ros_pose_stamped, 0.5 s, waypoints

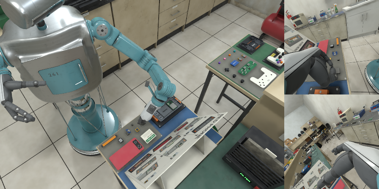R 449 -67 428, 47 85 -23, 84 -51 -19, 96, tips 15 -12 123, 21 106 124, 4 106 125. L 441 287 36, -30 -19 -93, -64 76 6, 2, tips 18 -34 107, 18 -58 108, 7 -44 65. Base. Camera 907 107 930, -54 22 -81, 40 91 -2
right_pose: {position: {x: 0.4489, y: -0.0670, z: 0.4282}, orientation: {x: -0.711, y: -0.329, z: -0.501, w: 0.368}}
right_gripper: {position: 0.0960}
right_thumb: {thumb_x: 0.0150, thumb_y: -0.0120, thumb_z: 0.1231}
right_index: {index_x: 0.0212, index_y: 0.1056, index_z: 0.1243}
right_middle: {middle_x: 0.0040, middle_y: 0.1063, middle_z: 0.1253}
left_pose: {position: {x: 0.4412, y: 0.2872, z: 0.0359}, orientation: {x: 0.343, y: -0.922, z: 0.035, w: 0.177}}
left_gripper: {position: 0.0018}
left_thumb: {thumb_x: 0.0178, thumb_y: -0.0338, thumb_z: 0.1065}
left_index: {index_x: 0.0185, index_y: -0.0575, index_z: 0.1082}
left_middle: {middle_x: 0.0066, middle_y: -0.0437, middle_z: 0.0650}
base: {forward: 0.0000, left: 0.0000, turn_left: 0.000}

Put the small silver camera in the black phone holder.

right_pose: {position: {x: 0.4487, y: -0.0670, z: 0.4281}, orientation: {x: -0.711, y: -0.329, z: -0.501, w: 0.368}}
left_pose: {position: {x: 0.4318, y: 0.3430, z: 0.0361}, orientation: {x: 0.499, y: -0.860, z: -0.010, w: 0.107}}
left_gripper: {position: 0.0000}
left_thumb: {thumb_x: 0.0181, thumb_y: -0.0399, thumb_z: 0.1040}
left_index: {index_x: 0.0195, index_y: -0.0515, index_z: 0.1052}
left_middle: {middle_x: 0.0066, middle_y: -0.0448, middle_z: 0.0625}
